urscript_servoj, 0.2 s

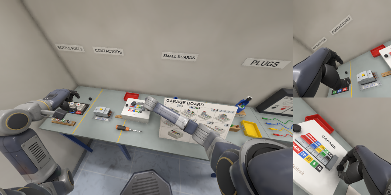R joints 25 42 -73 82 7 -74 60, 566 -89 94, 3 -1 -100, 99 -16 3, 6, tips 9 32 123, 16 61 124, 7 45 63, -10 43 56, -22 42 51. L joints 50 31 -24 126 39 -94 -6, 467 284 346, 38 -6 -92, -91 14 -39, 32, tips 15 -15 125, 15 -78 126, 7 -44 74, -10 -40 66, -22 -39 59. Torso joints 685. Base. Camera 111 -11 725, 66 -10 -74, -15 -99 0
servoj([0.4425, 0.7293, -1.2810, 1.4303, 0.1211, -1.2832, 1.0390]) # right
rq_move(239) # right
set_thumb([0.009, 0.032, 0.123]) # right
set_index([0.016, 0.061, 0.124]) # right
set_middle([0.007, 0.045, 0.063]) # right
set_ring([-0.010, 0.043, 0.056]) # right
set_little([-0.022, 0.042, 0.051]) # right
servoj([0.8811, 0.5462, -0.4120, 2.2060, 0.6848, -1.6358, -0.1115]) # left
rq_move(171) # left
set_thumb([0.015, -0.015, 0.125]) # left
set_index([0.015, -0.078, 0.126]) # left
set_middle([0.007, -0.044, 0.074]) # left
set_ring([-0.010, -0.040, 0.066]) # left
set_little([-0.022, -0.039, 0.059]) # left
set_torso([0.685])
set_base([0.000, 0.000, 0.0000])

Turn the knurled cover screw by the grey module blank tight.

servoj([0.4412, 0.7290, -1.2800, 1.4314, 0.1182, -1.2876, 1.0429]) # right
rq_move(255) # right
set_thumb([0.019, 0.065, 0.109]) # right
set_index([0.021, 0.034, 0.111]) # right
set_little([-0.021, 0.041, 0.052]) # right
rq_move(172) # left
set_thumb([0.015, -0.015, 0.124]) # left
set_little([-0.021, -0.039, 0.059]) # left
